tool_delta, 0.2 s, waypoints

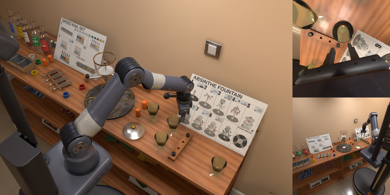R 184 1137 998, 2 100 0, -11 0 99, 42. Base. Camera 1290, 0 71 71, 100 0 0

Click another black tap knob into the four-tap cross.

R474481539500501515500 B500500500
